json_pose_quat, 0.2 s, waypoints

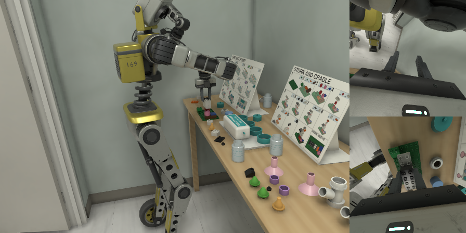R 353 83 96, 0 1 -100, 98 -19 0, 30. L 156 204 352, -49 38 -78, 9 92 39, 46. Base. Camera -240 -1232 552, 27 89 -36, 94 -32 -9
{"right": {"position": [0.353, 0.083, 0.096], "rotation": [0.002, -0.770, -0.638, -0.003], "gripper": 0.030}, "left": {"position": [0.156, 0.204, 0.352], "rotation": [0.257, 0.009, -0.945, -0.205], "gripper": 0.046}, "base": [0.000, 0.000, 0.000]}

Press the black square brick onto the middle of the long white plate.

{"right": {"position": [0.352, 0.079, 0.087], "rotation": [-0.002, -0.770, -0.638, 0.006], "gripper": 0.020}, "left": {"position": [0.157, 0.204, 0.352]}}
